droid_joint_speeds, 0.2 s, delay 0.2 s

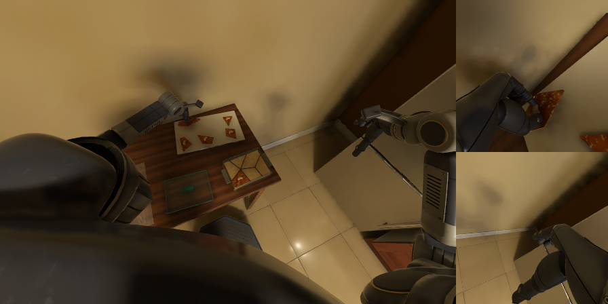R joints 55 58 -54 116 40 -99 32, 491 -259 416, 8 -1 -100, 99 -6 8, 96, tips 15 -12 123, 21 106 124, 4 106 125, -13 107 122, -28 104 102. L joints 72 60 -94 85 31 -59 53, 533 408 197, -1 0 -100, -88 -48 1, 8, tips 16 -30 124, 15 -60 125, 6 -45 62, -10 -42 56, -22 -42 51. Torso joints 683. Base. Head 20 60. Camera 97 23 799, 47 17 -87, 34 -94 0

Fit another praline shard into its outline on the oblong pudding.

[0.00, -0.01, -0.01, 0.00, -0.01, 0.01, 0.00, 0.00, 0.000, 0.000, 0.000, 0.000, 0.000, 0.000, 0.000, 0.000, 0.000, 0.000, 0.000, 0.000, 0.000, 0.000, 0.000, 0.09, 0.25, -0.28, 0.29, 0.81, 0.53, -1.21, 1.00, 0.000, 0.000, 0.000, 0.000, 0.000, 0.000, 0.000, 0.000, 0.000, 0.000, 0.000, 0.000, 0.000, 0.000, 0.000, 0.005, 0.000, 0.000, 0.00, 0.00, 0.00]
